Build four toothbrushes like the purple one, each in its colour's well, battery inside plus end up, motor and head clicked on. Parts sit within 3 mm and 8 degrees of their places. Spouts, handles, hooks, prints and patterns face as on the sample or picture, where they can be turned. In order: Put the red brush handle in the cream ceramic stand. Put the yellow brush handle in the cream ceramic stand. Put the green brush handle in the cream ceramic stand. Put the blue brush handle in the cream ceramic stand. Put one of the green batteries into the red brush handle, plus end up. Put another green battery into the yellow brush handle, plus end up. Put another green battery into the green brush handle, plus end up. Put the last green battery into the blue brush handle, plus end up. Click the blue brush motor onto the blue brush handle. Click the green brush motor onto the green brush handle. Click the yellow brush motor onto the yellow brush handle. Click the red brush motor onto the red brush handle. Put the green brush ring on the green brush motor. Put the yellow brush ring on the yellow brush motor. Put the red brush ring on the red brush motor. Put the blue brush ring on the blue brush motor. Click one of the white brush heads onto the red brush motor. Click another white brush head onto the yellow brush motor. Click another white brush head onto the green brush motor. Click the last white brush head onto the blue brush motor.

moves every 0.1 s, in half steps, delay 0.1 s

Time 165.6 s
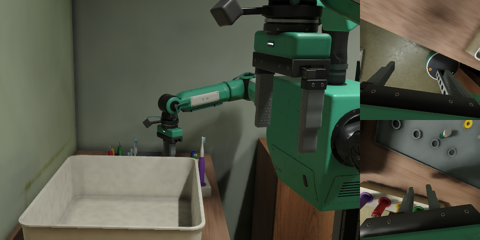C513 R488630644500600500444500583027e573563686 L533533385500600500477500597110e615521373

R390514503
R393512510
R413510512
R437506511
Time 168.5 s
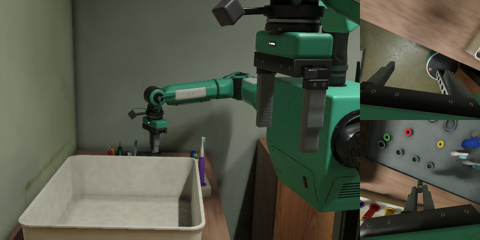C513 R478623654499600500444500583012e563563685 L533533385499600500477500597110e615521373

R595474539
R595472539
R595472539
R595472539e600512486
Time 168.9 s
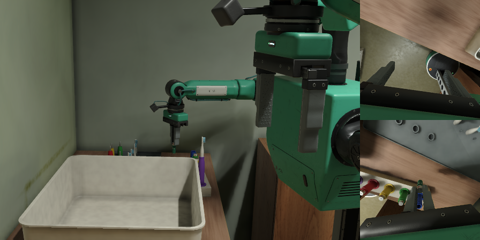C513 R498618662499600500444500583012e585566685 L533533385500600500476500597110e615521373

R584474535e588516483
R566480526e566512484
R542488516
R517494506
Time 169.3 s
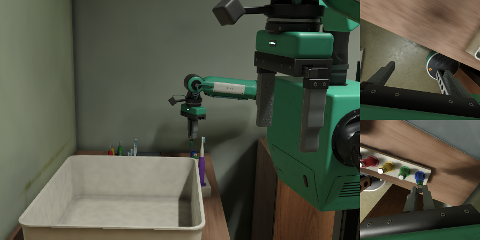C513 R514613668500600500444500583012e604568682 L533533385499600500476500597110e615521373

hold
hold
R502500501
hold
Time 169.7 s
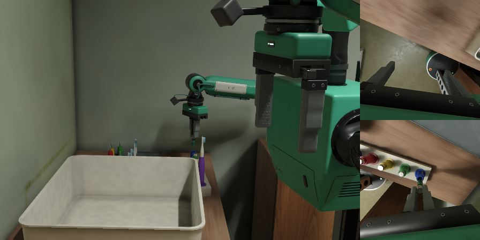C513 R515613669500600500444500583012e606568681 L533533385500600500476500597110e615521373

R503502502
R503514499
R503526499
R503528499
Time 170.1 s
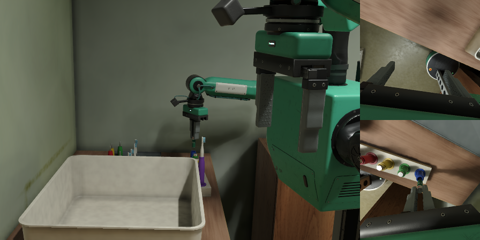C513 R515615669500600500444500583012e606568681 L533533385499600500477500597110e615521373

R502526501
R502534501e498506499
R502542501e498508499
R503540499e498504499
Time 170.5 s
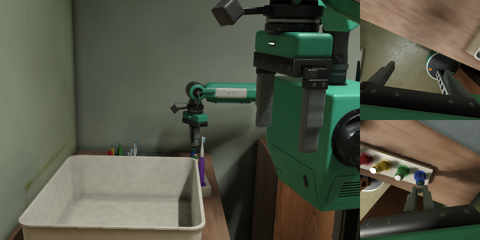C513 R515621669500600500444500583012e606568681 L533533385499600500477500597110e615521373

R503532499e500500500
R503516499e500500500
R500504500e500504500
Re500504500
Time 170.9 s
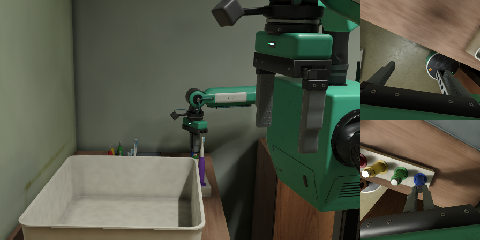C513 R515628669500600500444500583012e607569681 L533533385500600500476500597110e615521373

R502502501
R502502501500500500512
hold
hold
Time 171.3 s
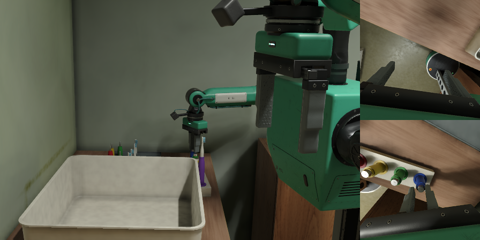C513 R515628669500600500444500583024e607569681 L533534385500600500476500597110e615521373

hold
R500498500
R493478500
R478458501
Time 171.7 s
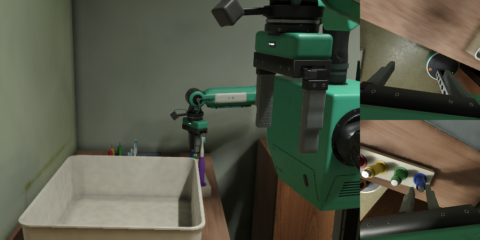C513 R515627669500600500444500583024e606569681 L533533385500600500476500597110e615521373

R444460503
R412480505e410494520
R395496506e391494518
R391504506500500500497e389490512
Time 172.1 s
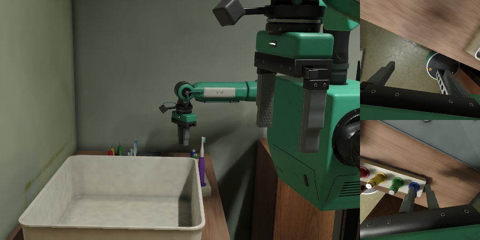C513 R501621670500600500444500583024e595567684 L533533385499600500476500597110e615521373

R393506507
R394506505
R394506505
R391506506
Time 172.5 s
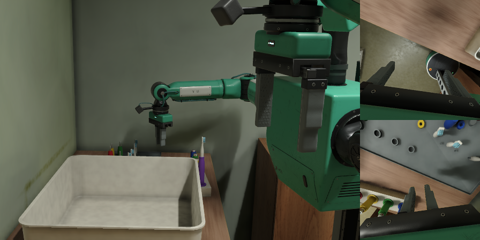C513 R478623671501600500444501583021e572564686 L533533385499600500477500597110e615521373

R393506507
R393506507
R394506505
R398508506e399488462
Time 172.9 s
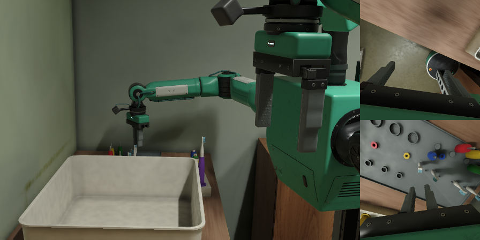C513 R455624673501600499444501583021e549561682 L533533385499600500476500597110e615521373

R422514504e422490466
R451522503e447494475 Le497496501
R479516504
hold
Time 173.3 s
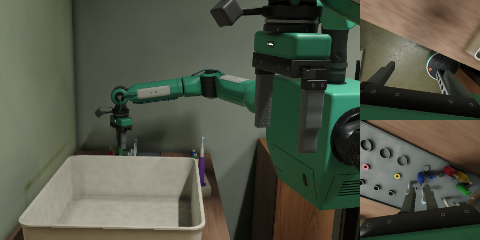C513 R440628674501600500444501583021e532560675 L533534385500600500476500597110e616521373

hold
hold
hold
hold
hold
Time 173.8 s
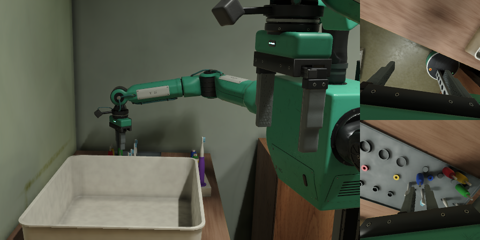C513 R440628674500600500444500583021e531560675 L533533385499600500476500597110e616521373

hold
R501498498
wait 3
R503514499
R501530498
R501536498
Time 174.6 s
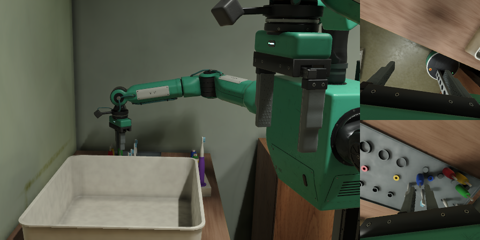C513 R439629674500600500444500583021e531560675 L533533385500600500476500597110e616521373

R500530500
R502516501
R503504499
hold
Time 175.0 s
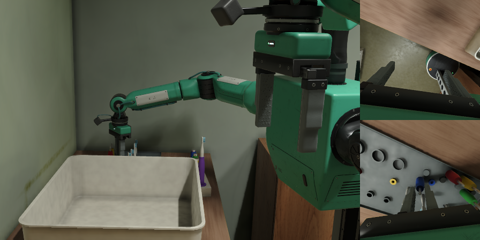C513 R439636674500600500444500583021e530561674 L533533385500600500476500597110e616521373

hold
R502498501500500500479
hold
hold
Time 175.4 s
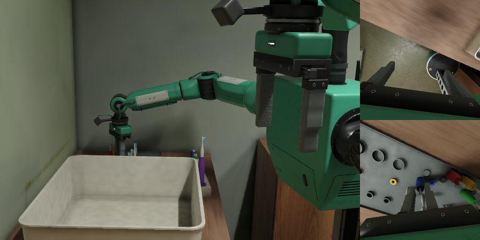C513 R439636674500600500444500583019e530561674 L533533385500600500476500597110e616521373

hold
R503494499
R503484499
R501468498
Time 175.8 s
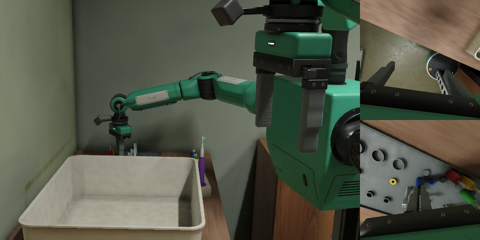C513 R439635674500600500444500583004e530561674 L533533385500600500476500597110e616521373

R501448498
R504430500
R520416505
R540412511
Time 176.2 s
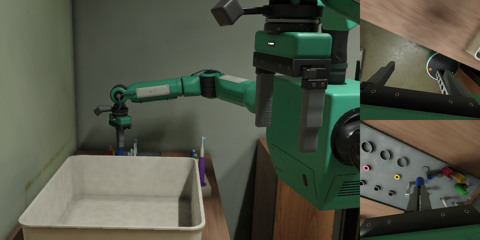C513 R440624674500600500444500583004e532560675 L533533385500600500476500597110e616521373

R566426522
R588448525
R603464523
R607472514e597522526
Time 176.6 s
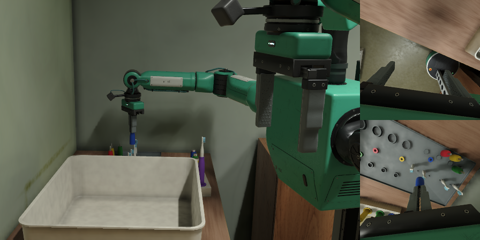C513 R454611678500600500444500583004e545560681 L533533385500600500477500597110e616521373

R607482502500500500500e596528519
R607490490e598532515
R608494481e597528510
R610498478e596526504
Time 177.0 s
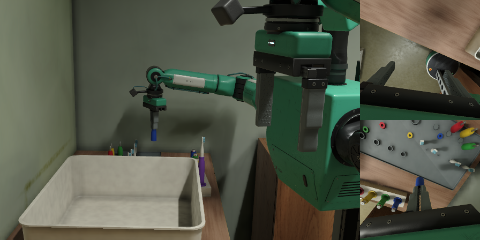C513 R476607678499600500444499583004e566565685 L533533385500600500477500597110e616521373

R609500475e594526499
R607500474e595516495
R606500476e601494492
R603500476e602478487
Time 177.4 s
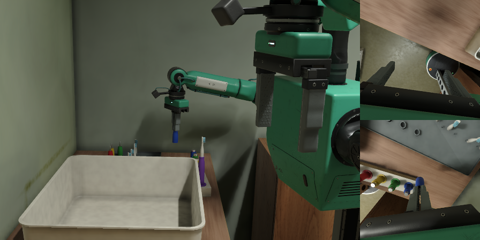C513 R496607673499600500444499583004e586570685 L533533385500600500476500597110e615521373

R587500480e584478486
R563500485e562490486
R535500493e529502492
Re511500497
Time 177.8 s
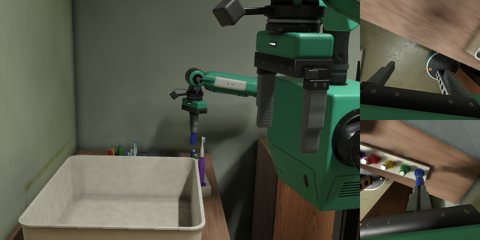C513 R514608669499600500444499583004e604567682 L533533385499600500476500597110e615521373

hold
hold
hold
hold
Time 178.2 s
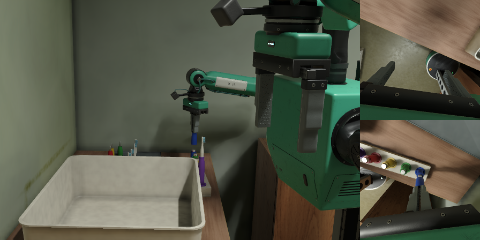C513 R515608669500600500444500583004e606567681 L533533385500600500476500597110e615521373

R500514500
R498528499
R500532500
R502528501
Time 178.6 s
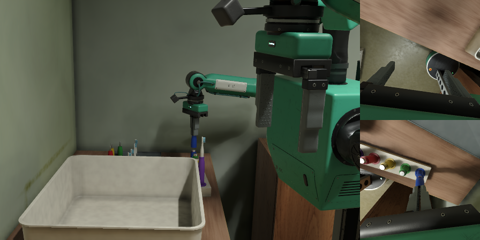C513 R514612668500600500444500583004e606567681 L533533385500600500476500597110e615521373

R502526501e503506499
R503528499e498508499
R501528498
R503534499
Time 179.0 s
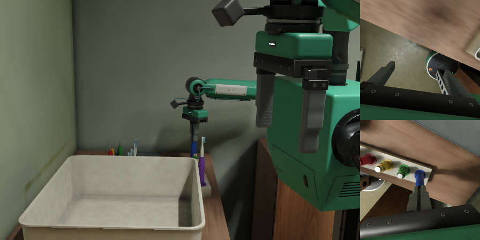C513 R515616668499600500444499583004e606567681 L533533385499600500477500597110e615521373

R503544502
R502554504
R501554505
R501550505
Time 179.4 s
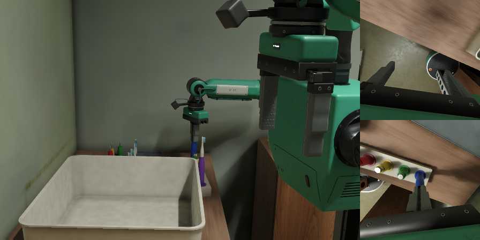C513 R515617668498600502444497583004e606567681 L534534384499600500476499597110e615521373

R501536505
R501516505e498508499
R502500504
R502484501
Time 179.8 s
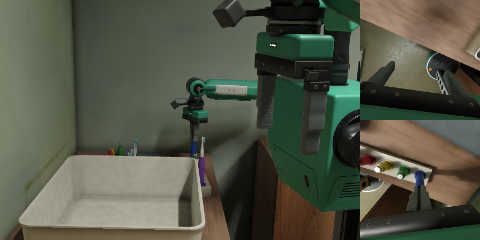C513 R514617668499600500444500583004e606567681 L533534385500600500476500597110e615521373

R503482499
hold
hold
hold
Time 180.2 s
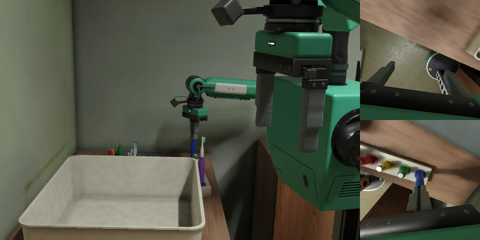C513 R514615668500600500444500583004e606567681 L533533385500600500476500597110e615521373

R502498501
hold
R503504499
R503514499
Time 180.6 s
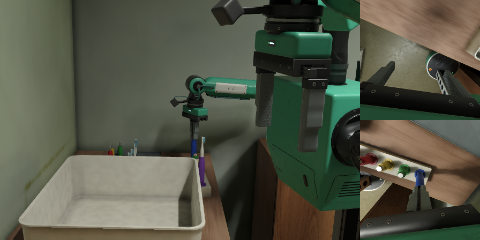C513 R514615668500600500444500583004e606567681 L533533385500600500476500597110e615521373

R502514501500500500512
R502506501
hold
hold
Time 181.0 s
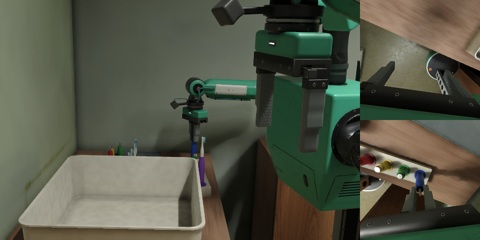C513 R515617668500600500444500583016e606567681 L533533385500600500476500597110e615521373

R503488499
R502462501e495502501
R487444506e480500506
R464444518e458498512
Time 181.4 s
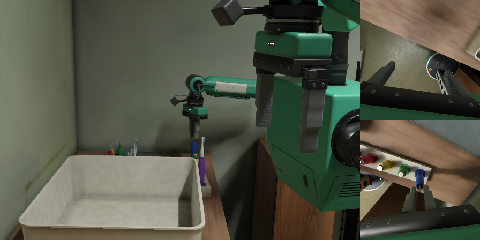C513 R514612669500600500444500583016e606567681 L533533385500600500476500597110e615521373

R437466530e430492516
R418498539e422490516
R410524544e417492513
R409528545e415488509
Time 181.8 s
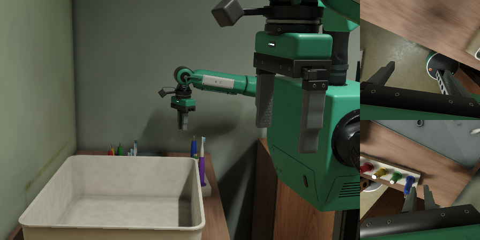C513 R500607675500600500444500583016e594566684 L533533385500600500477500597110e615521373

R409530545e417488506
R409528545e410490501
R407528544e410492497
R406528546
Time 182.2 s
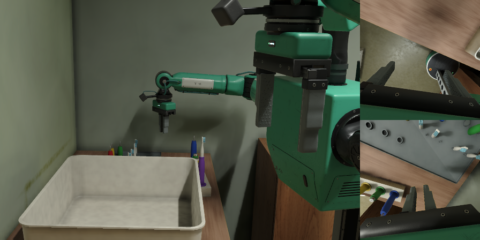C513 R481613685500600499444501583016e575563686 L533533385499600500476500597110e615521373

R406528546502500501503
R409530545
R407528544
R409528545
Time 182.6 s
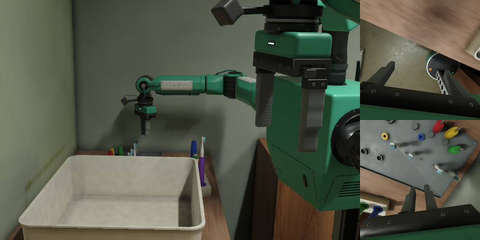C513 R463619694501600499444501583019e555561683 L533533385499600500476500597110e615521373

R409528545
R409528545
R418524539
R436520531
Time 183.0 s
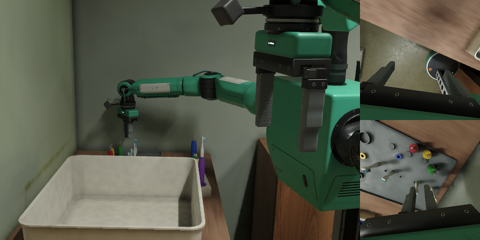C513 R444625703501600499444501583019e532561675 L533533385499600500476500597110e616521373

R461512521
R485502509
hold
hold
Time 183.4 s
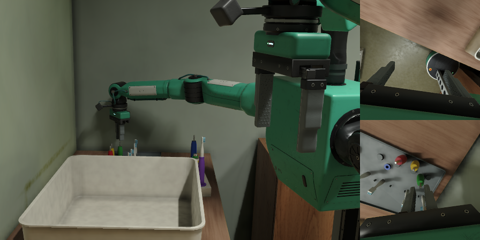C513 R434628708500600500444500583019e517564666 L533533385500600500476500597110e616521373

hold
R502516501
R503534502
R503538502
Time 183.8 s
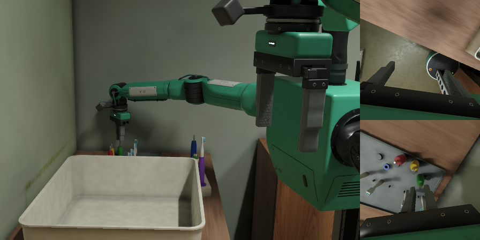C513 R435630708500600500444500583019e517564666 L533533385499600500476500597110e616521373

R504530500
R503514499
R503502499
hold
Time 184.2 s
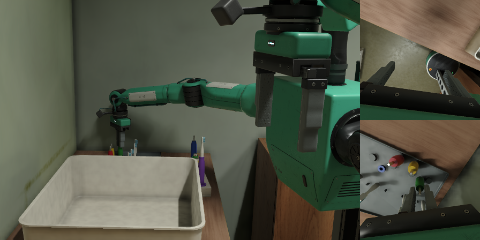C513 R435636709500600500444500583019e516567665 L533533385500600500476500597110e616521373

R503498499500500500481
hold
hold
hold
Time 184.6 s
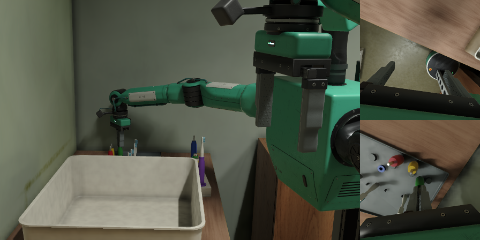C513 R435636709500600500444500583005e516567665 L533533385500600500476500597110e616521373

R503494499
R503482499
R505470496
R516458486e528474524
R529454476
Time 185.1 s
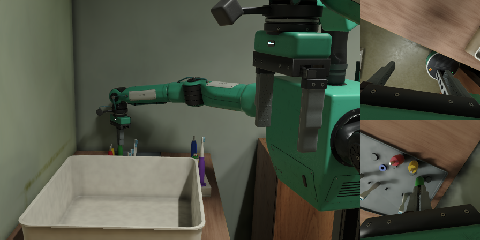C513 R435633708500600500444500583004e517566666 L533533385500600500476500597110e616521373

R550460456
R571470438
R581474428
R583474426
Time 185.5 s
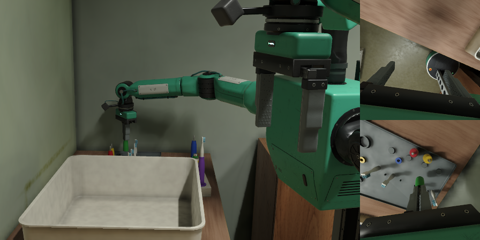C513 R444626700500600501444499583004e533561676 L533533385500600500476500597110e616521373

R581476428
R582476431
R586476433e580508518
R588474437e581512514
